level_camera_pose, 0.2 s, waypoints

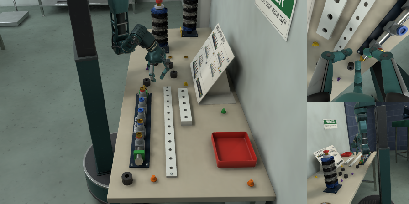R -11 757 1276, 0 100 -1, -100 0 -9, 34, tips 0 -25 152, 21 12 152, -22 13 153. Base. Camera 895, -2 58 81, 100 3 0
R497689569500600499400500491034t500500500i500500500m500500500 B500500500

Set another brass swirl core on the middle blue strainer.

R500691586500600500404500471033
